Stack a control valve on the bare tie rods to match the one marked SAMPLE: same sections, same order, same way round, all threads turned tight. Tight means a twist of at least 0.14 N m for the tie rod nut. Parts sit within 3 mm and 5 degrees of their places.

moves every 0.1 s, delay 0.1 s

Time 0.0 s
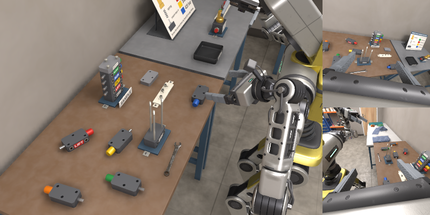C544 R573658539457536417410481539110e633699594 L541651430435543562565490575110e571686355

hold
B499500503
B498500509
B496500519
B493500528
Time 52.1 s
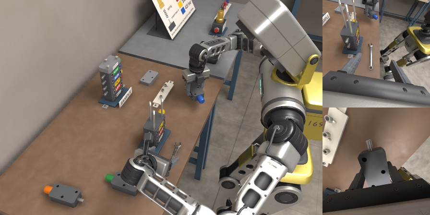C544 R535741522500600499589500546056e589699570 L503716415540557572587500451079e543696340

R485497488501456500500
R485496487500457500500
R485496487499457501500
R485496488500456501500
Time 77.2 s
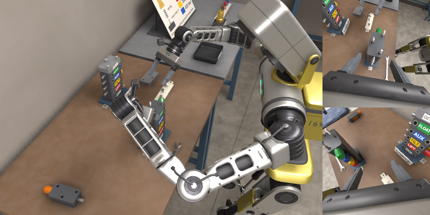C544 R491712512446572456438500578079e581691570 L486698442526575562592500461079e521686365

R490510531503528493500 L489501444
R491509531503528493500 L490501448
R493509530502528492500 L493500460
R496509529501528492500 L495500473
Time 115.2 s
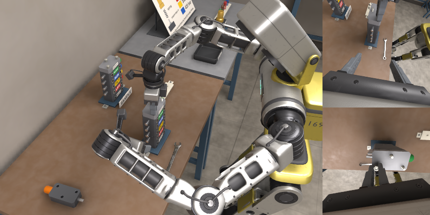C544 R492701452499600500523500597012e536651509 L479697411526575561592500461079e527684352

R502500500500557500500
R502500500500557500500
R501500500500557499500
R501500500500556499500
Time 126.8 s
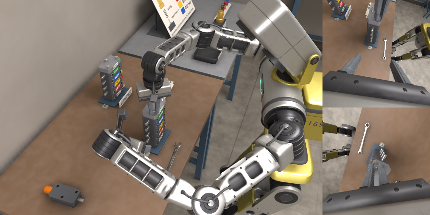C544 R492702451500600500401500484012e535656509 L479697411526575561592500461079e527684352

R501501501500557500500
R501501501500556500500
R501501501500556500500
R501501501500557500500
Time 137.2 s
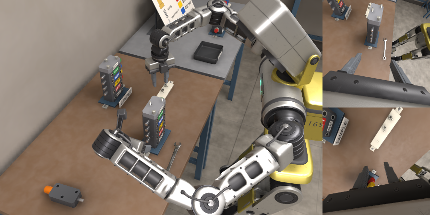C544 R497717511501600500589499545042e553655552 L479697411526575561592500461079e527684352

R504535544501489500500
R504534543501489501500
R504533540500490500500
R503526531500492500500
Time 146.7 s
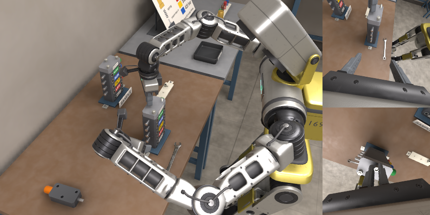C544 R487701463500600500488500599012e537649515 L480697411526575561592500461079e527684352

R499503502500557501500
R500503502500557500500e504491500
R500503502500558500500
R501503502500558500500
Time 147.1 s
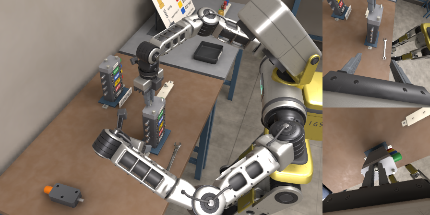C544 R488701464500600500568500574012e538646515 L480697411526575561592500461079e527684352

R501502501500557500500
R501502501500557500500
R502502501500553500500
R501502501500533500500
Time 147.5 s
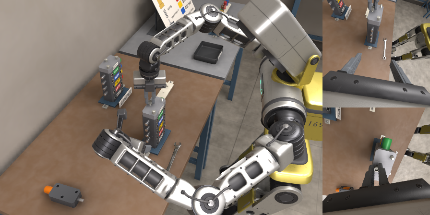C544 R488701464500600500600500495012e540642515 L480697411526575561592500461079e527684352

R500502501500512500500
hold
R500502501
R500500500
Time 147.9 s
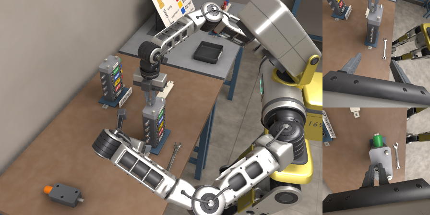C544 R488701464499600500594500466012e540641514 L479697411526575561592500461079e527684352

hold
hold
hold
R500500500500500500512
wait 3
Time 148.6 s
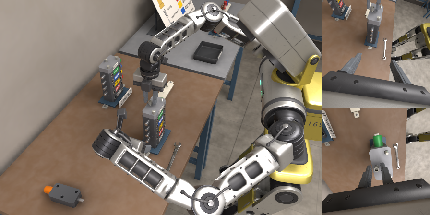C544 R488701464499600500594501466024e540641514 L479697411526575561592500461079e527684352

R500500500500498500500
R499501500500480500500
R499502500501457500500
R498502500501446500500
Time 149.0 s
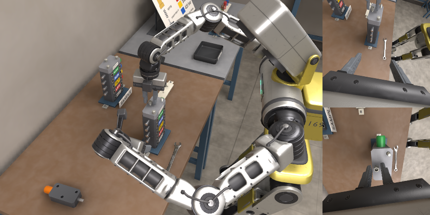C544 R488701464499600500599501488024e540641515 L480697411526575561592500461079e527684352

R499501499500443500500
R500500498500442500500
R500500499501442500500
R500500499500442500500
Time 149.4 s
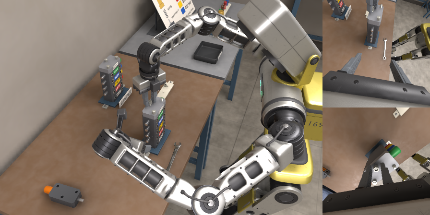C544 R488702464500600500573500569024e539645515 L479697411526575561592500461079e527684352

R501500499500442500500
R501500499500442500500
R500500499500442500500
R500500500500443500500
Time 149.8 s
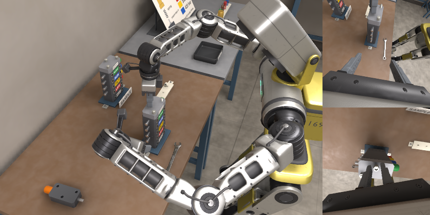C544 R488702463500600500492500600024e538649516 L480697411526575561592500461079e527684352

R500500500500443501500
R500501500500442500500
R500500500501442500500
R500500500500442500500
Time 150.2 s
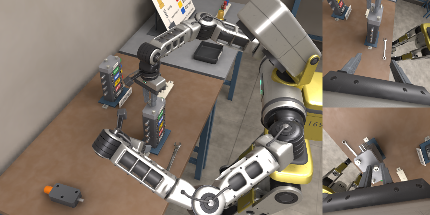C544 R488702463500600500418500557024e537652517 L480697411526575561592500461079e527684352

R500500500500442500500e500500500
R500500500500442500500
R500500499500442500500
R500501500500442500500
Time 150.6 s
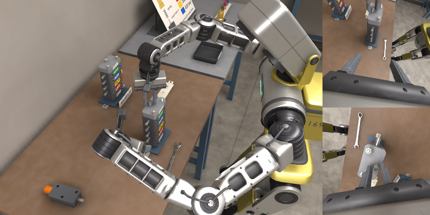C544 R488702463500600500404500472024e537652517 L480697411526575561592500461079e527684352

R500500500500442500500
R500500500500443500500
R500500500501443500500
R500500500501450500500
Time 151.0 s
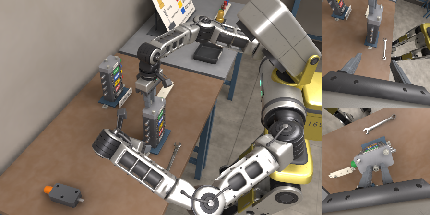C544 R488702463500600500461500408024e536655517 L479697411526575561592500461079e527684352

R500500500500461500500
R500500500500473500500
R500500500500483500476
R500500500500492500500
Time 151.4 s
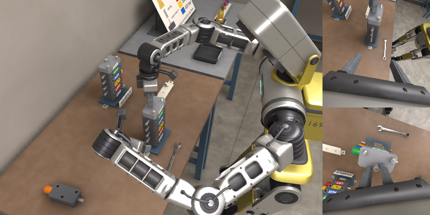C544 R488702463500600500513500401019e536656517 L479697411526575561592500461079e527684352

hold
R500500500500500500500
R500500500500501500500
R500500500500519500500
R500500500500543500500
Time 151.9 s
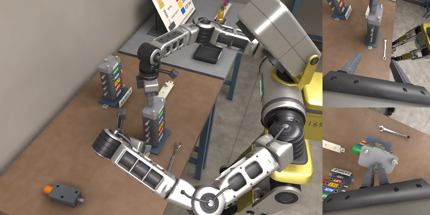C544 R488702463500600500513500401012e536656517 L479697411526575561592500461079e527684352

R500500500500554500500
R500500500500556500500
R500500500500557500500
R500500500500557500500
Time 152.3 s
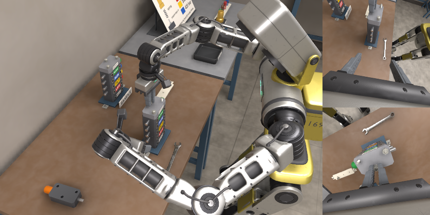C544 R488702463500600500437500422012e536655517 L479697411526575561592500461079e527684352

R500500500500557500500e502493500
R500500500499557500500
R500500500499557500500
R500500500500557500500
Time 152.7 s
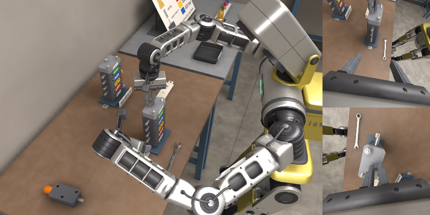C544 R488702463500600500400500499012e536653517 L479697411526575561592500461079e527684352

R500500500500557500500
R500500500500557500500
R500500500500556500500
R500500500500556500500
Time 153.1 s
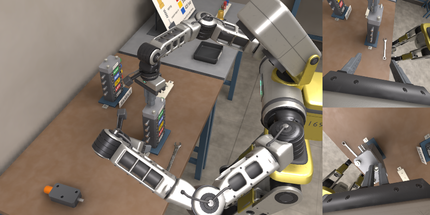C544 R488702463500600500435500576012e537651516 L479697411526575561592500461079e527684352

R500500500500557500500
R500500500500557500500
R500500500500557500500e503491498
R500500500500557500500
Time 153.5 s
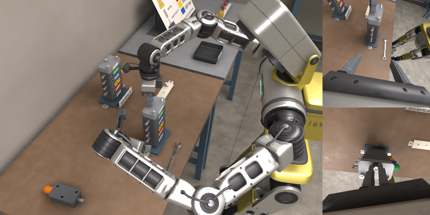C544 R488702463500600500516500599012e537649516 L479697411526575561592500461079e527684352

R500500500500557500500
R500500500500557500500
R500500500500557500500
R500500500500556500500
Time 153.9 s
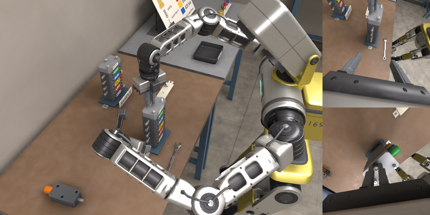C544 R488702463500600500586500551012e538645515 L479697411526575561592500461079e527684352

R500500500500556500500
R500500500500555501500
R500500500500538501500
R500500500500515500500
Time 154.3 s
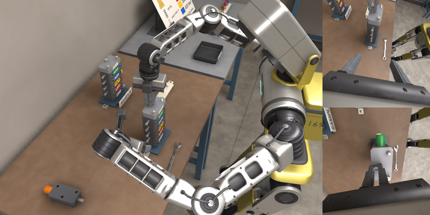C544 R488702463500600500596500472012e540642514 L479697411526575561592500461079e527684352

hold
hold
R500500500500499500512
hold
